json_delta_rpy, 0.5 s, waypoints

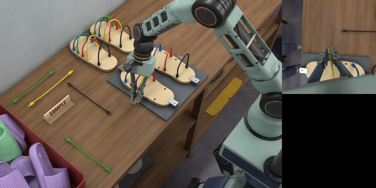R 487 133 65, -10 31 -95, 96 29 -1, 10. Base. Camera -46 761 1191, 38 -46 -80, -77 -63 0

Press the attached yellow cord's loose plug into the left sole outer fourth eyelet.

{"arm": {"position": {"x": 2.1, "y": -21.5, "z": 12.0}, "rotation": {"roll": -16.4, "pitch": -7.9, "yaw": 7.4}, "grip": 0.00}, "base": {"forward": -0.4, "left": -0.1, "turn_left": 0.0}}
